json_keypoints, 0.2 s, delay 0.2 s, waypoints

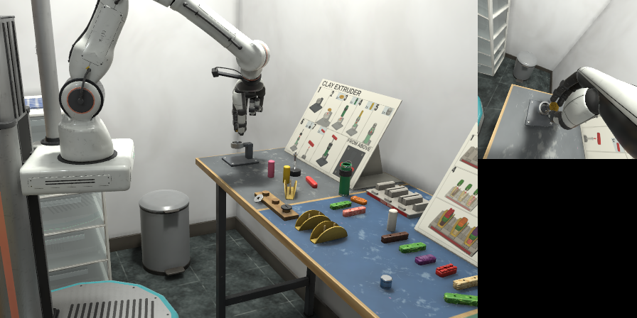R 546 160 125, -1 0 -100, 10 99 0, 21, tips 21 44 177, 34 87 179, 9 85 178, -14 61 79, -31 59 72. Base. Camera 278 -1434 549, 15 94 -32, 99 -16 1
{"arm": {"points": [547.7, 160.1, 244.6, 544.2, 139.4, 124.7, 548.3, 180.2, 124.5], "thumb": [21.4, 43.7, 176.6], "index": [34.0, 86.9, 178.8], "middle": [9.2, 85.2, 177.8], "ring": [-14.1, 61.3, 79.2], "little": [-31.2, 59.2, 71.8]}, "base": [0.0, 0.0, 0.000]}

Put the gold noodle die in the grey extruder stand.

{"arm": {"points": [538.3, 164.2, 224.8, 536.1, 150.3, 104.8, 539.0, 177.3, 104.7], "thumb": [22.7, 54.3, 173.9], "index": [32.8, 80.6, 176.3], "middle": [8.9, 81.5, 176.8], "ring": [-14.3, 61.6, 78.7], "little": [-30.2, 58.2, 73.6]}, "base": [-0.4, 0.3, 0.000]}
